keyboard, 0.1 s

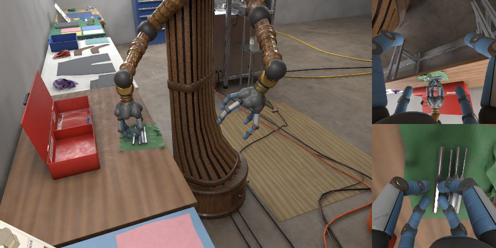R -288 718 1147, 0 100 1, 81 0 -59, 30, tips 0 -25 179, 22 1 177, 0 25 179, -25 0 179. L 192 615 1058, -51 86 10, 45 36 -81, 160, tips 0 89 179, 90 0 179, 0 -90 179, -90 0 179. Base. Camera 1599, -2 51 86, 100 3 0

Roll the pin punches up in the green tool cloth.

R> a1 f2 L> x1
